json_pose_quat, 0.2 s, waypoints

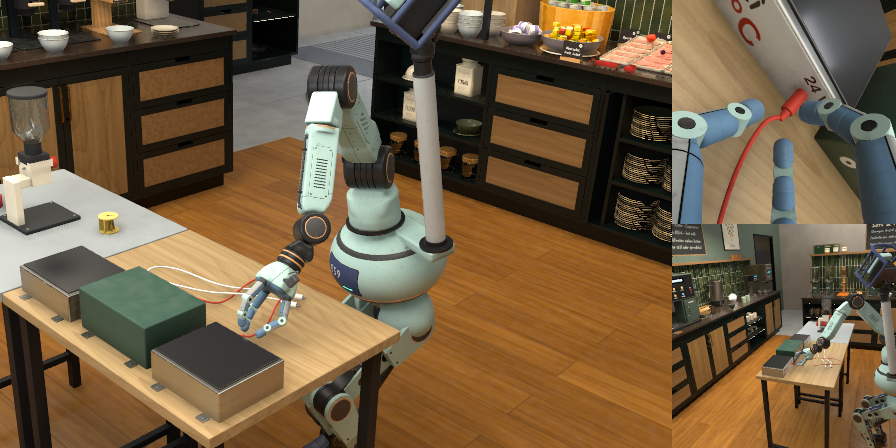R 504 363 856, 72 23 -66, 53 -78 31, 33, tips 0 -26 147, 19 11 147, -22 12 147. Base. Camera 1229 1795 1796, -50 -77 -40, -85 53 4
{"arm": {"position": [0.504, 0.363, 0.856], "rotation": [0.026, 0.850, 0.327, 0.413], "gripper": 0.033, "thumb": [0.000, -0.026, 0.147], "index": [0.019, 0.011, 0.147], "middle": [-0.022, 0.012, 0.147]}, "base": [0.000, 0.000, 0.000]}

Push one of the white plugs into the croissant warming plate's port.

{"arm": {"position": [0.493, 0.353, 0.862], "rotation": [0.000, 0.828, 0.378, 0.415], "gripper": 0.030, "thumb": [0.000, -0.023, 0.146], "middle": [-0.020, 0.012, 0.147]}}
